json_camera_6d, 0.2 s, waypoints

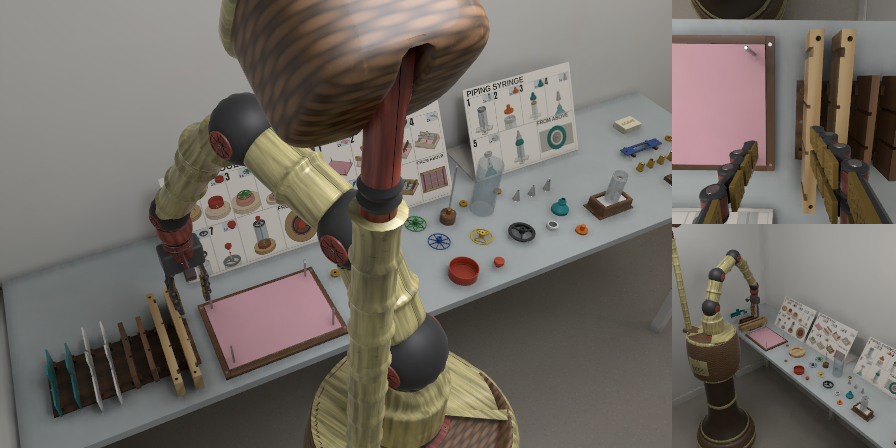R -339 174 1473, 0 72 69, -88 33 -34, 53. Base. Camera 1317, 0 -72 -69
{"arm": {"position": [-0.339, 0.174, 1.473], "rotation": [0.474, 0.609, -0.636, -0.881, 0.331, -0.339], "gripper": 0.053}, "base": [0.000, 0.000, 0.000]}

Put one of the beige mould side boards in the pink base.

{"arm": {"position": [-0.381, 0.218, 1.493], "rotation": [0.427, 0.629, -0.650, -0.904, 0.295, -0.309], "gripper": 0.032}, "base": [0.000, 0.001, 0.000]}
